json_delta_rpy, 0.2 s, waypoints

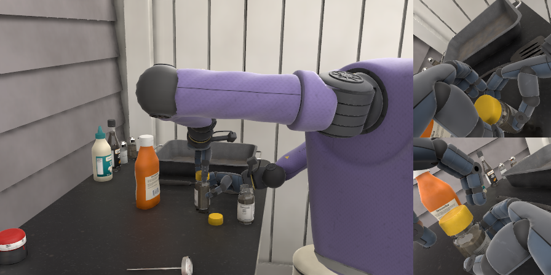R 519 260 46, 1 94 -34, 100 0 1, 35, tips 17 13 105, 26 63 107, 7 63 107. L 517 266 105, 0 1 -100, -90 44 1, 59, tips 17 -3 105, 26 -77 106, 7 -77 106. Camera -365 842 488, 80 -54 -26, -55 -83 1

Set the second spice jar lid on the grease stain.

{"right": {"position": {"x": -0.2, "y": -0.5, "z": -3.2}, "rotation": {"roll": -0.2, "pitch": 0.2, "yaw": 0.0}, "grip": 0.24, "thumb": {"thumb_x": 3.0, "thumb_y": 37.1, "thumb_z": -13.0}, "index": {"index_x": 0.0, "index_y": -28.0, "index_z": -12.0}, "middle": {"middle_x": 0.0, "middle_y": -17.0, "middle_z": -6.0}}, "left": {"position": {"x": 0.1, "y": 0.4, "z": 0.0}, "rotation": {"roll": -0.1, "pitch": 0.0, "yaw": -11.9}, "thumb": {"thumb_x": 0.0, "thumb_y": 0.8, "thumb_z": 0.3}, "index": {"index_x": 0.0, "index_y": 0.0, "index_z": -0.3}, "middle": {"middle_x": 0.0, "middle_y": -0.6, "middle_z": -0.2}}}
